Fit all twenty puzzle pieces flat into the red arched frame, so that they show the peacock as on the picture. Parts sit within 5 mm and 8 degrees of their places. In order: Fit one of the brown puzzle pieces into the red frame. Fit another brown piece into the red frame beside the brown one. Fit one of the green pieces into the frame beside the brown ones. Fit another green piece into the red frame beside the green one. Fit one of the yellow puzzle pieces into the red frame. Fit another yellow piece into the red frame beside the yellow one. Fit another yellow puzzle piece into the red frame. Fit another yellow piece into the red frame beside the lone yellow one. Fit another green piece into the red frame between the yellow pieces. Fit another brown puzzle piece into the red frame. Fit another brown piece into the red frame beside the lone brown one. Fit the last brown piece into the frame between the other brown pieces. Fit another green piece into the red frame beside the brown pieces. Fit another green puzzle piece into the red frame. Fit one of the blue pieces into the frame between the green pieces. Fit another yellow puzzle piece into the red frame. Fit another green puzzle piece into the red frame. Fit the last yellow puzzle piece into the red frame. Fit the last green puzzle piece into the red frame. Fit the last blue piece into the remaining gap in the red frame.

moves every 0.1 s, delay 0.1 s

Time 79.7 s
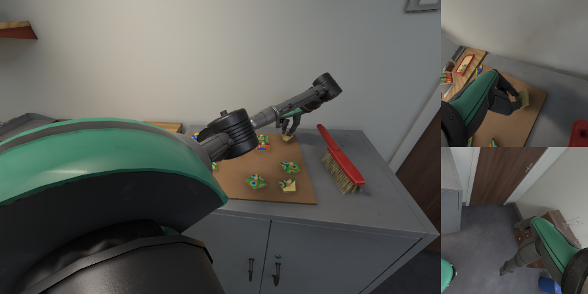C537 R602538200499600500586501552096t515488623i521606624m504606625r487607622l472604602e566533116 L557598404500600500574500433003t515469625i516447626m507456567r490460560l479460554e502557340 E560535

L458493526500506500500
L454499528500506500500
L454499526500506500500
L453499524500506500500
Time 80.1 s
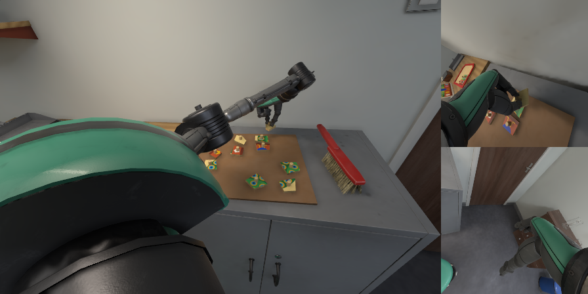C537 R602538200499600500586501552096t515488623i521606624m504606625r487607622l472604602e567533115 L539595415500600500568500426003t515469625i516447626m507456567r490459559l478460553e485556345 E560535

L453499523500507500500
L452499522500507500500
L451499520500506500500
L450499519501506499500t502491498i500502499
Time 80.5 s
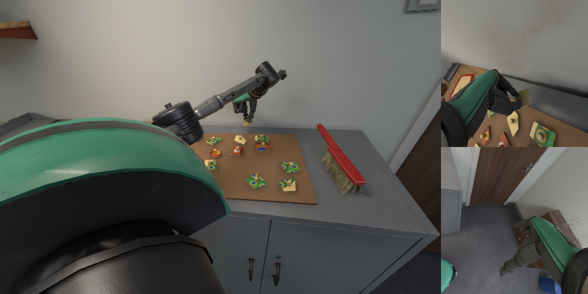C537 R602538200499600500586501552096t515488623i521606624m504606625r487607622l472604602e566533116 L518595425500600500560500420003t515469625i516447626m507456567r490459559l478460553e468553346 E560535

L450498517501507499500
L449498515500507500500
L449499513500507500500
L449499512500507500500
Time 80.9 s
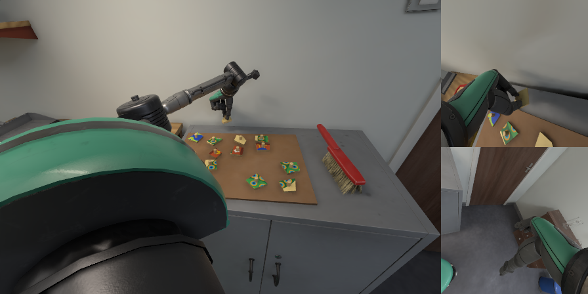C537 R602538200499600500586501552096t515488623i521606624m504606625r487607622l472604602e567533116 L496595432500600500552500414003t515469625i516447626m507456567r490459559l478460553e451545344 E560535

L449498510500507500500
L448498508500506500500
L447498506500506500500e480466488
L447499504500507500500
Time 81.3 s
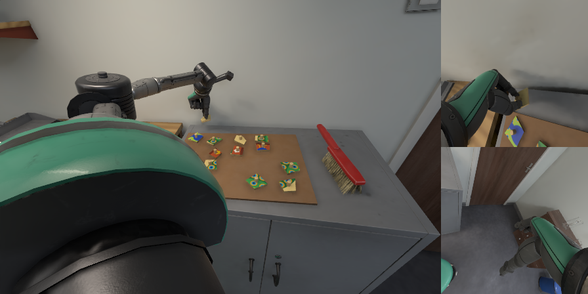C537 R602538200499600500586501552096t515488623i521606624m504606625r487607622l472604602e566533116 L473595436500600500543500410003t516469625i516447626m507456567r490459559l478460553e440529339 E560535

L446499502500507500500
L446500500500506500500
L447499499500506500500
L447499497500506500500
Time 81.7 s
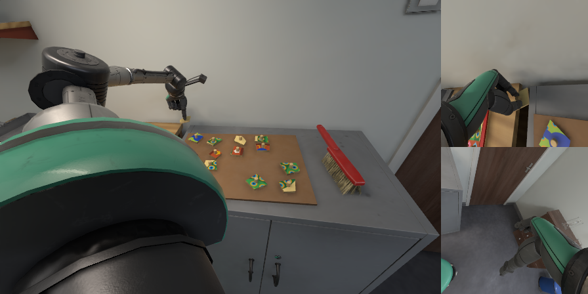C537 R602538200499600500586501552096t515488623i521606624m504606625r487607622l472604602e566533116 L450595437500600500533500406003t516469625i516447626m507456567r490459559l478460553e434521334 E560535

L447499495500506500500
L447499493500507500500
L447500492500507500500
L447501490499506500500
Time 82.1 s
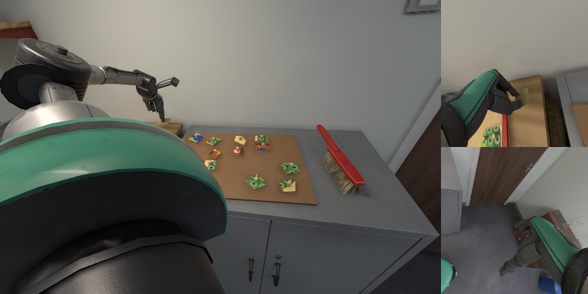C537 R602538200499600500586501552096t515488623i521606624m504606625r487607622l472604602e566533116 L426595434501600500523500403003t516469625i516447626m507456567r490459559l478460553e428520329 E560535

L449501489499506500500
L457500489500505501500
L466500491500504501500
L475500493500503501500
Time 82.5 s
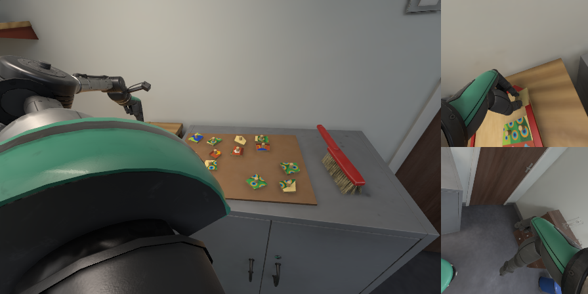C537 R602538200499600500586501552096t515488623i521606624m504606625r487607622l472604602e567533116 L406595430500600500516500401003t516469625i516447626m507456567r490459559l478460553e423526325 E560535

L483500495500502500500
L491500497
hold
hold
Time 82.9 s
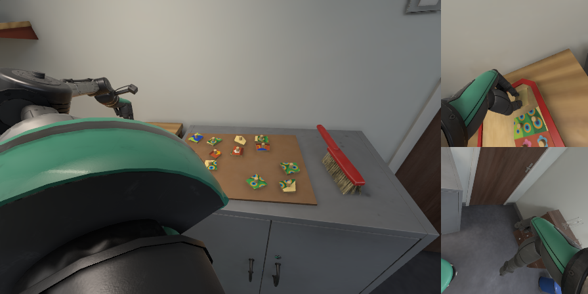C537 R602538200499600500586501552096t515488623i521606624m504606625r487607622l472604602e566533116 L400595428501600500513500401003t516469625i516447626m507456567r490459559l478460553e422528324 E560535

hold
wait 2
B499501500
B494505500
B488511500
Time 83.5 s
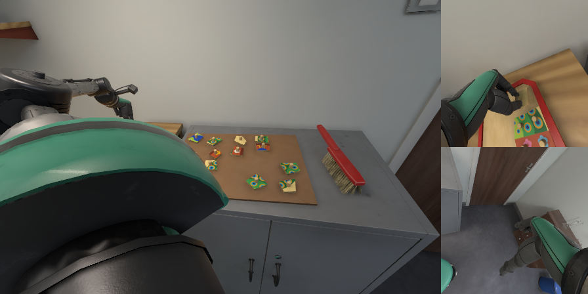C537 R602539200499600500586501552096t515488623i521606624m504606625r487607622l472604602e565533116 L400595428500600500513500401003t516469625i516447626m507456567r490459559l478460553e420527324 E560535

B482517500
B477521501
B473525501
B470527501
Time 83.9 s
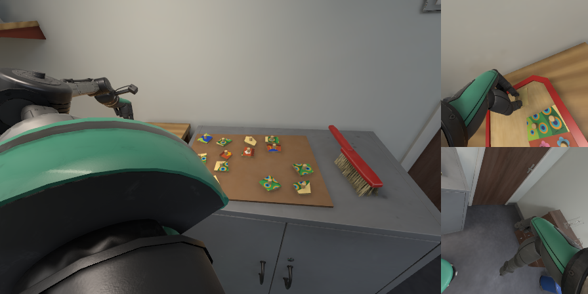C537 R602538200499600500586501552096t515488623i521606624m504606625r487607622l472604602e566533116 L400595428500600500513500401003t516469625i516447626m507456567r490459559l478460553e422527324 E560535

B468529501
B468529501
B470528500
B472525500
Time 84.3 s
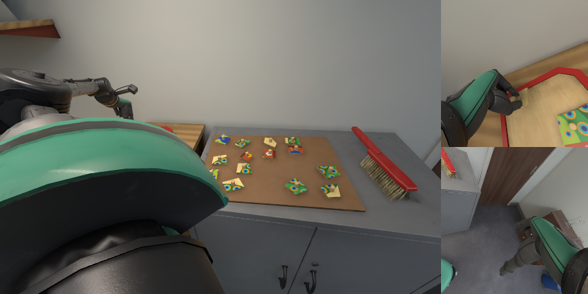C537 R602538200499600500586501552096t515488623i521606624m504606625r487607622l472604602e567533116 L400595428501600500513500401003t516469625i516447626m507456567r490459559l478460553e422527324 E560535

B476522501
B481518501
B486513500
B492507500
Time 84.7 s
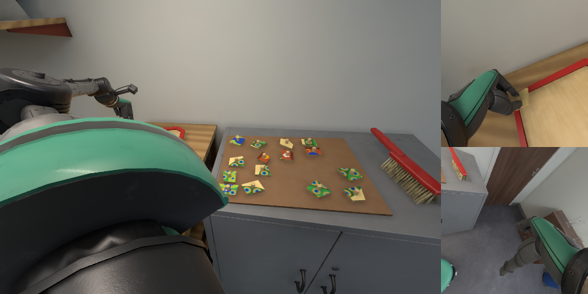C537 R602538200499600500586501552096t515488623i521606624m504606625r487607622l472604602e567533115 L400595428501600500513500401003t516469625i516447626m507456567r490459559l478460553e422527324 E560535

hold
hold
hold
hold
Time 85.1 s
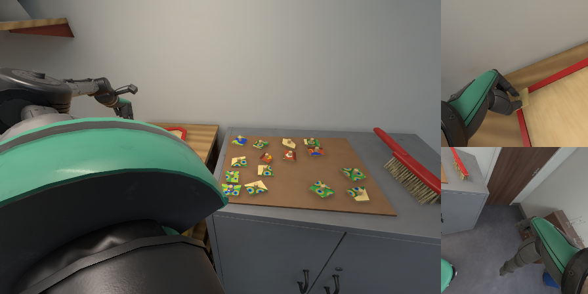C537 R602538200499600500586501551096t515488623i521606624m504606625r487607622l472604602e566533116 L400595428500600500513500401003t516469625i516447626m507456567r490459559l478460553e421527324 E560535

hold
hold
hold
hold
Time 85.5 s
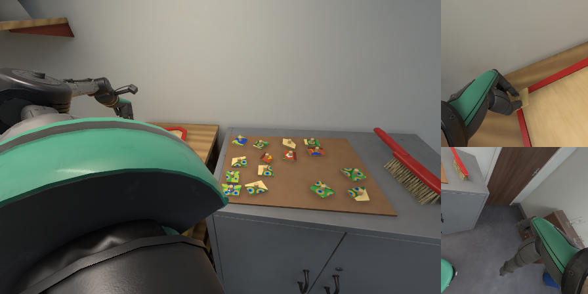C537 R602538200499600500586501552096t515488623i521606624m504606625r487607622l472604602e567533115 L400595428500600500513500401003t516469625i516447626m507456567r490459559l478460553e422527324 E560535

hold
hold
L500504500501501500500
L501507500501502500500
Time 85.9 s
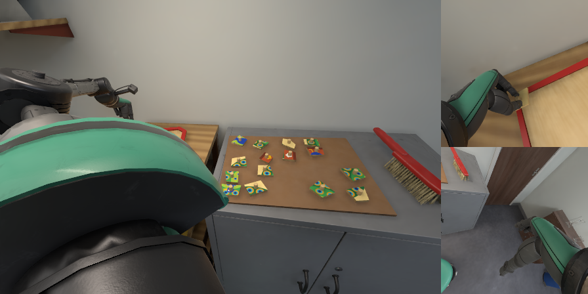C537 R602538200499600500586501552096t515488623i521606624m504606625r487607622l472604602e566533116 L400596428500600501513501401003t516469625i516447626m507456567r490459559l478460553e421528324 E560535

L501509499
L500510500
L500511500
L500510500
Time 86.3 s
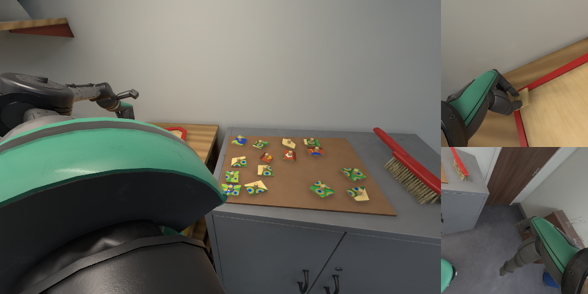C537 R602538200499600500586501552096t515488623i521606624m504606625r487607622l472604602e566533116 L400600428500600501511501401003t516469625i516447626m507456567r490459559l478460553e421530325 E560535

L500508500
L500506500
L500506500
L500505500
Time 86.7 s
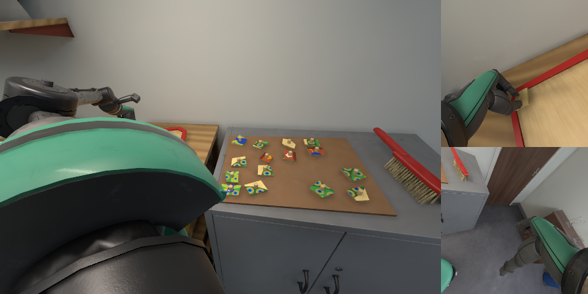C537 R602538200499600500586501552096t515488623i521606624m504606625r487607622l472604602e566533116 L400603428500600501511501401003t516469625i516447626m507456567r490459559l478460553e422532325 E560535

L499504501
L498503502
L499503502
L500502501
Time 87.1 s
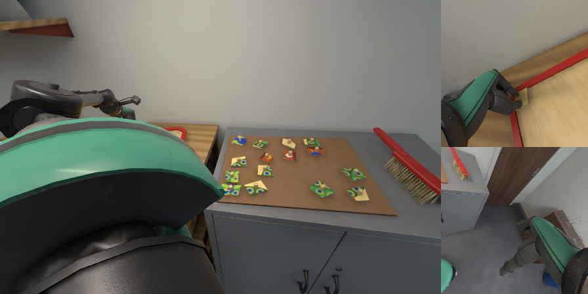C537 R602538200499600500586501552096t515488623i521606624m504606625r487607622l472604602e566533116 L400605429500600501511501401003t516469625i516447626m507456567r490459559l478460553e423533326 E560535

L500501500
L500502500
hold
hold
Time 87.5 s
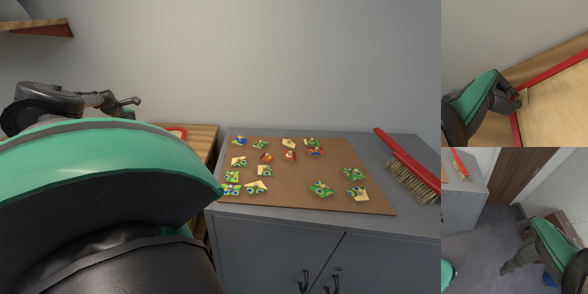C537 R602538200499600500586501552096t515488623i521606624m504606625r487607622l472604602e566533116 L400605429500600501511501401003t516469625i516447626m507456567r490459559l478460553e423534327 E560535

L500500500t500493498i500502499
Lt500498499i500501500
L500500500t500501500i500499500
L500498500t500501500i500498500
L500495500t500502500i499498500
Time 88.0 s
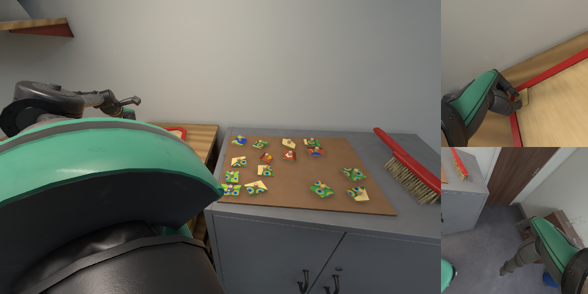C537 R602538200499600500586501552096t515488623i521606624m504606625r487607622l472604602e566533116 L400605429500600501511501401005t515471625i516447626m507456567r490459559l478460553e423533326 E560535

L500490500t500502500i499496501
L502477499t501504500i499489501m500500501r500500501l500500501
L508466498t501508499i498478500m500500504r500500502l500500502
L525471495500501500500t500505499i498483500m500500506l500500503
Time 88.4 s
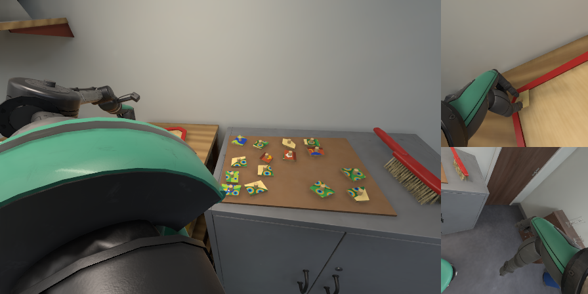C537 R602538200499600500586501552096t515488623i521606624m504606625r487607622l472604602e567533115 L401598429500600501512501401011t515475625i516442627m507456567r490459560l478460554e421528324 E560535

L542482492499502500500t499501499i499491498m500500502r500500502l500500503
L551492490499503500500t499496500i500501498m499500502r500500502
L553498488500503500500m499500502l500500502
L552500487500503500500t500497500r500500502
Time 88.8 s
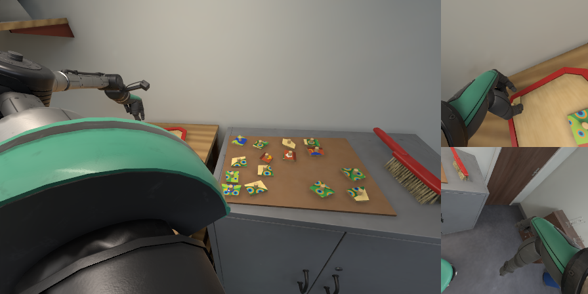C537 R602538200499600500586501552096t515488623i521606624m504606625r487607622l472604602e566533116 L418591425500600500509500400018t515477624i515431625m506456572r490459562l478460557e421515320 E560535

L551500485i500501500m500500502e512472498
L551500483499502499500r500500502e514474500
L551500481499503499500l501501501e515476500
L550499480500503500500e515478499
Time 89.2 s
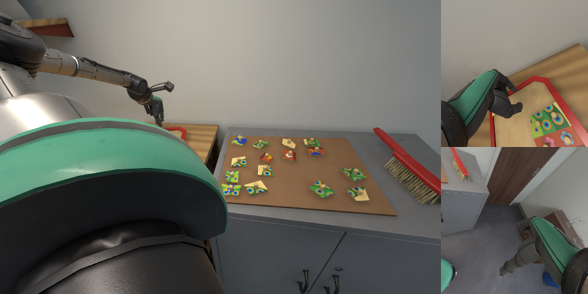C537 R602538200499600500586501552096t515488623i521606624m504606625r487607622l472604602e566533116 L441592418499600500505500400016t515474624i515432625m506457574r490459565l478460558e427503319 E560535

L549500479500503500500r500501501e515480499
L549500478500503499500
L548500476
L546500474499502499500
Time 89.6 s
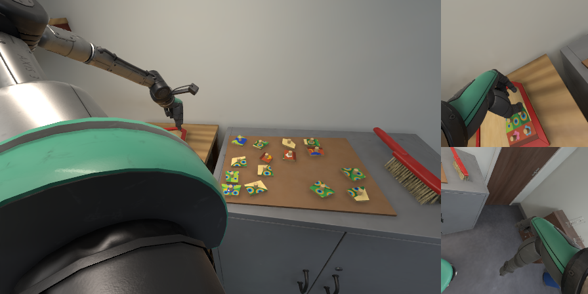C537 R602538200499600500586501552096t515488623i521606624m504606625r487607622l472604602e566533116 L462591409499600501501501400015t515474624i515432625m506457574r490460566l479461559e433495319 E560535

L546501473499503499500
L545500472500503500500
L544500471500503500500
L543500469
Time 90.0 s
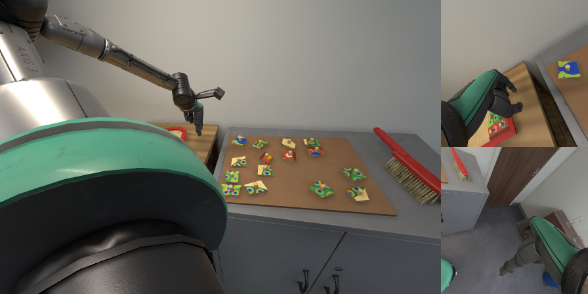C537 R602538200499600500586501552096t515488623i521606624m504606625r487607622l472604602e566533116 L482591397499600501497501400015t515474624i515432625m506457574r490460566l479461559e435494319 E560535

L542501468499502499500
L542501467499503500500
L540502466500503500500
L536507468500503500500
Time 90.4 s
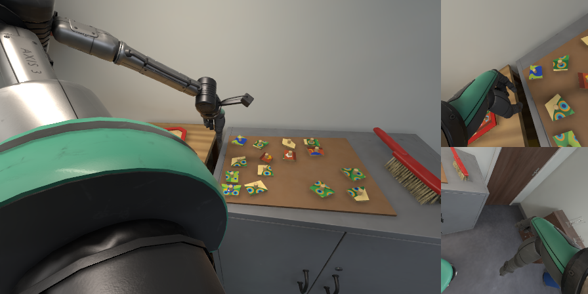C537 R602538200499600500586501552096t515488623i521606624m504606625r487607622l472604602e566533116 L501591383500600500493500400015t515474624i515432625m506457574r490460566l479461559e436497323 E560535

L530512472
L518516483
L506517495e506509510
L500513500
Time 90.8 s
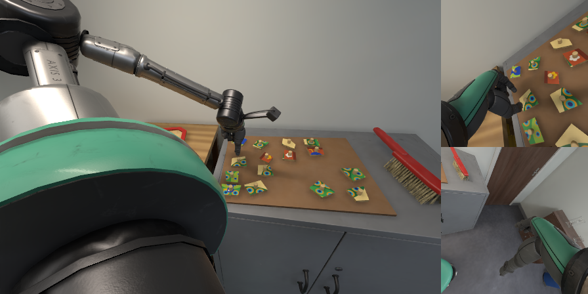C537 R602538200499600500586501552096t515488623i521606624m504606625r487607622l472604602e566533116 L511597373499600500491500400015t515474624i515432625m506457574r490460566l479461559e439503330 E560535

L500508500
L500505500
L500503500
hold
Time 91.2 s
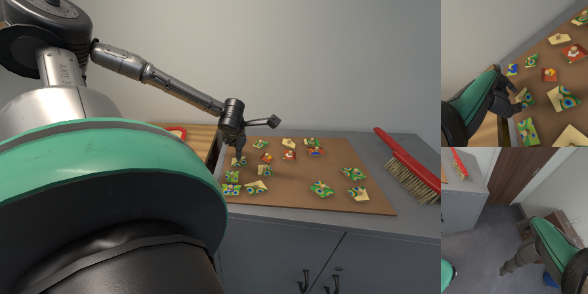C537 R602538200499600500586501552096t515488623i521606624m504606625r487607622l472604602e566533116 L511600373500600500491500400015t515474624i515432625m506457574r490460566l479461559e439505331 E560535

hold
L500500500
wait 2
L499507501t500496500i500505500
L499514501
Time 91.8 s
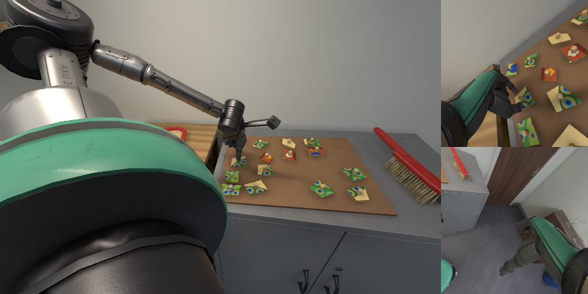C537 R602538200499600500586501552096t515488623i521606624m504606625r487607622l472604602e566533116 L511602373500600500491500400014t515474624i515433625m506457574r490460566l479461559e440506331 E560535

L499515501t500496500i500505500
L499511501t500496500i501505500
L500506500i501505500
Lt500496500i501505500
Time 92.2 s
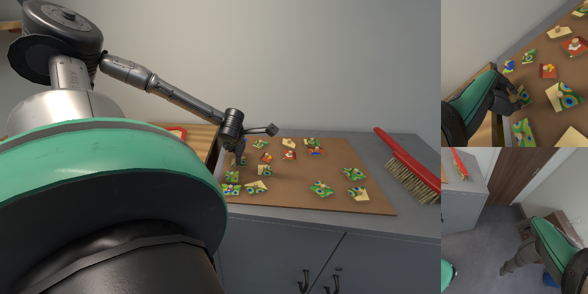C537 R602538200499600500586501552096t515488623i521606624m504606625r487607622l472604602e566533116 L511606373500600500491500400007t515469624i516439626m506457574r490460566l479461559e440509333 E560535

Lt500496500i500505500
Lt500495500i500505500
Lt500496500i500501500
Li501504499
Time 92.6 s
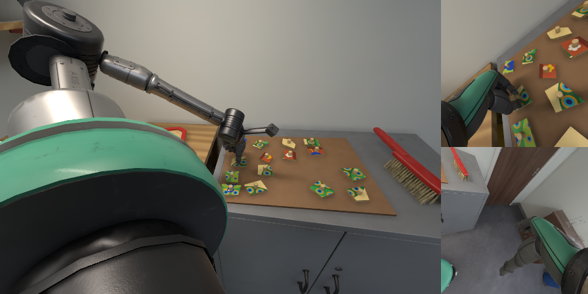C537 R602538200499600500586501552096t515488623i521606624m504606625r487607622l472604602e566533116 L511606373500600500491500400002t515466625i516442626m506456574r490460566l479461559e440509333 E560535

Lt501494498i501507497m500500497r500500498l500500498
Lr500500497
L500500500t500493498i501509498m500500497l500500497
L500493500m500500497r500500497
L499483500m500500497r500500497l500499498
L496469502500501500500
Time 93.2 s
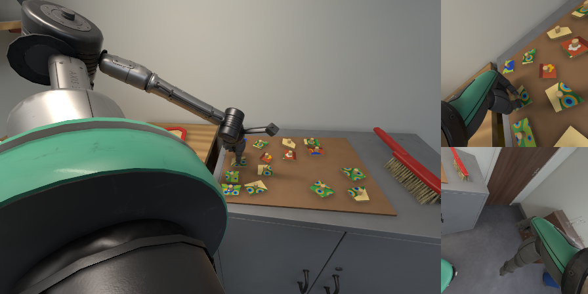C537 R602538200499600500586501552096t515488623i521606624m504606625r487607622l472604602e566533115 L511604373500600500491500400001t515466625i516443626m506456570r491460562l479461556e440506331 E560535

L489463505t501493498m500500497r499499498l500499498
L474472513499501500500
L460486522499501500500
L452495527499502500500
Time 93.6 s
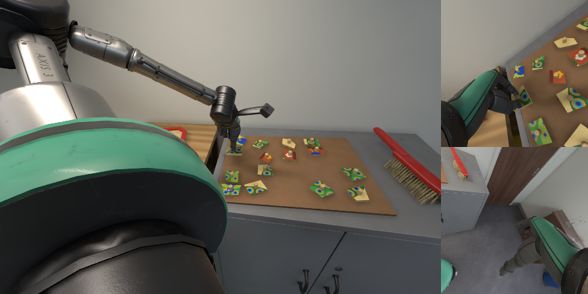C537 R602538200499600500586501552096t515488623i521606624m504606625r487607622l472604602e566533116 L503592378500600500490500401002t515466625i516444626m506456567r490459560l478459554e435495321 E560535

L451499528500502500500e495485481
L451499528
L451499527500501500500
L452499526500502500500
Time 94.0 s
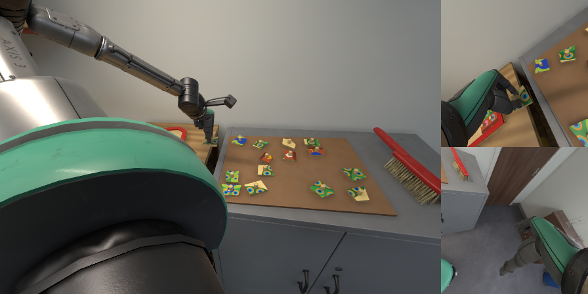C537 R602538200499600500586501552096t515488623i521606624m504606625r487607622l472604602e566533116 L482592389500600499487499401001t515466625i516444626m506456566r490459559l478459554e434490314 E560535

L452499527500502500500e498500499
L451499527500502500500e485512499
L450499527e473525497
L450500527500502501500
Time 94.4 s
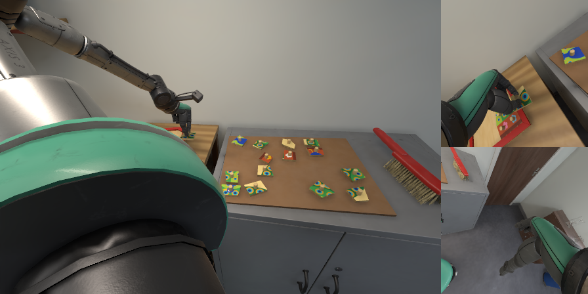C537 R602538200499600500586501552096t515488623i521606624m504606625r487607622l472604602e566533116 L460592401501600499485499401001t515466625i516444626m506456566r490459559l478459554e428495313 E560535

L450500526
L451500526501502501500
L452500526501502500500
L451500526500502500500
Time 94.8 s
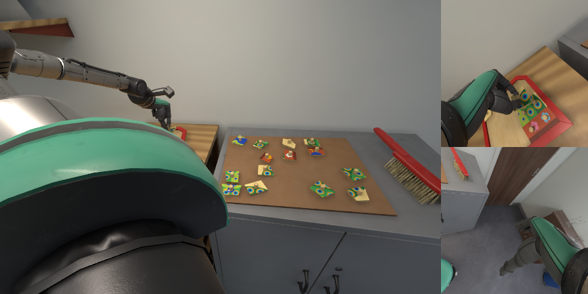C537 R602538200499600500586501552096t515488623i521606624m504606625r487607622l472604602e566533116 L439592413500600499482500402001t515466625i516444626m506456566r490459559l478459554e418512313 E560535

L451501526500502501500
L452504526500502501500
L455506524
L471510516501501501500
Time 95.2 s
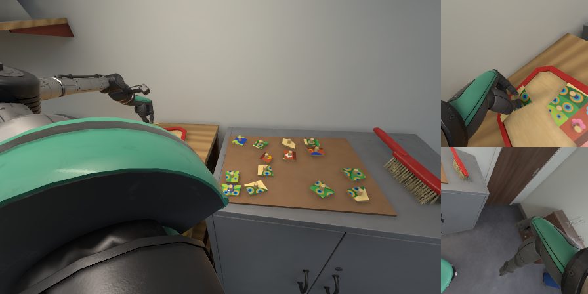C537 R602538200499600500586501552096t515488623i521606624m504606625r487607622l472604602e566533116 L418593424501600499479499402001t515466625i516444626m506456566r490459559l478459554e419528321 E560535

L488514506
L496512501
L498508500
L499505500
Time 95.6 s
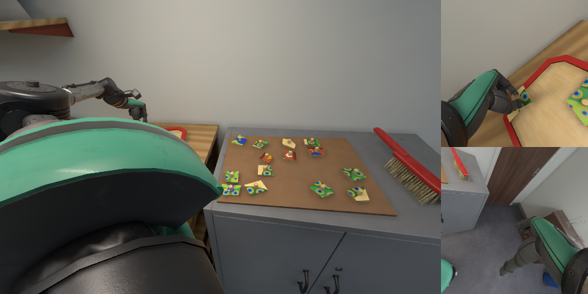C537 R602538200499600500586501552096t515488623i521606624m504606625r487607622l472604602e566533116 L413598427500600499478500402001t515466625i516444626m506456566r490459559l478459554e420532324 E560535

L500503500
hold
L500501500
hold
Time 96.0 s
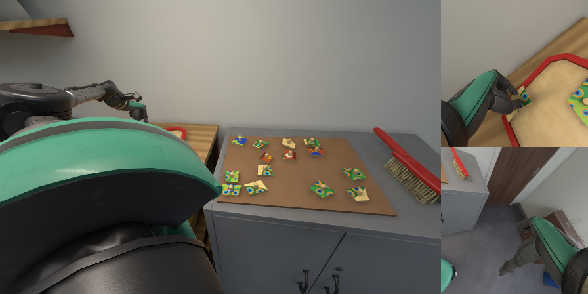C537 R602538200499600500586501552096t515488623i521606624m504606625r487607622l472604602e566533116 L413599427500600500478500402001t515466625i516444626m506456566r490459559l478459554e420532324 E560535

hold
hold
L500503500502498499500
L500507500503497498500
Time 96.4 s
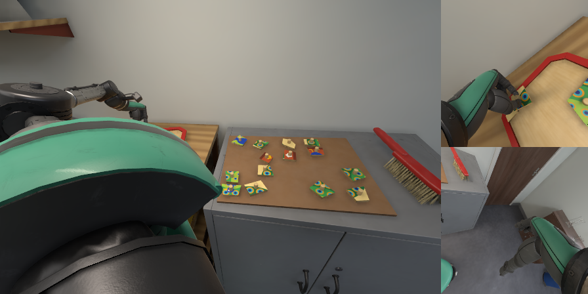C537 R602538200499600500586501552096t515488623i521606624m504606625r487607622l472604602e566533116 L413600427500600501479501402001t515466625i516444626m506456566r490459559l478459554e420532323 E560535

L500508500
L500508500501499500500t502492498i501506498r500499499
L500506500
L499505501
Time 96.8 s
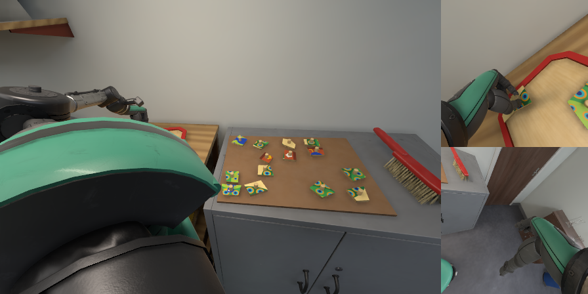C537 R602538200499600500586501552096t515488623i521606624m504606625r487607622l472604602e566533116 L413603427501600503481503402001t515466625i516443626m506456566r490458559l478459554e420534323 E560535

L498504502
L498503502
L499503501
hold
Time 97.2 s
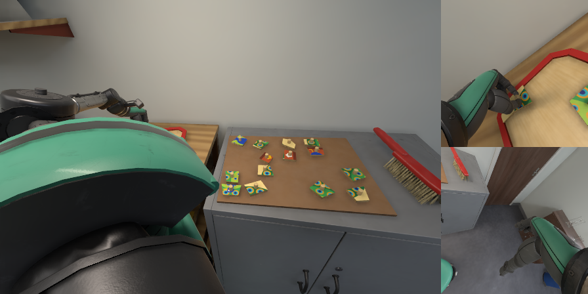C537 R602538200499600500586501552096t515488623i521606624m504606625r487607622l472604602e566533116 L412605428501600503481503402001t515466625i516443626m506456566r490458559l478459554e420535324 E560535

L500502500
hold
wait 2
L500500500t501496499i501504499
L500499500t500499500i500499500
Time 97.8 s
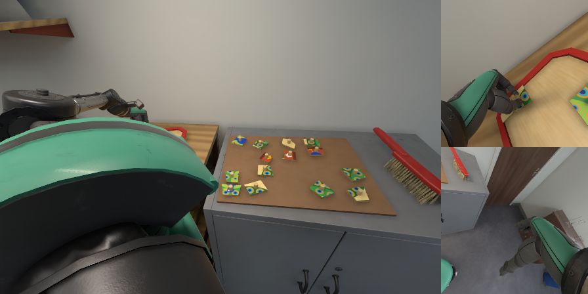C537 R602538200499600500586501552096t515488623i521606624m504606625r487607622l472604602e566533116 L412605428501600503481503402001t515466625i516443626m506456566r490458559l478459554e420535324 E560535

Lt500501500
L500498500t500502500i500498500
L500495500t500502500
L501490500t500503500i499497500
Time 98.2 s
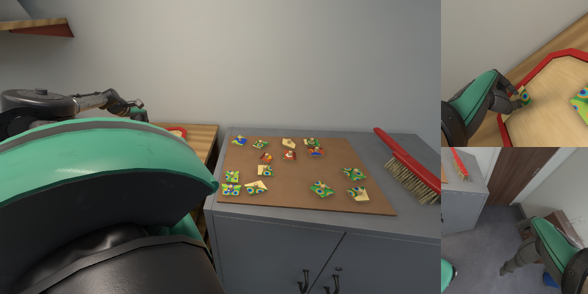C537 R602538200499600500586501552096t515488623i521606624m504606625r487607622l472604602e566533116 L412604428501600503481503402005t515468625i516441626m506456566r490458559l478459554e420535324 E560535

L503477500t500507499i499491499m500500502r500500502l500500502
L509466498499501500500i499491499m500499504r500501505l501501504
L526472494498504501500t500504500
L543484492498506501500m500499503r500501504l501501503e498478492
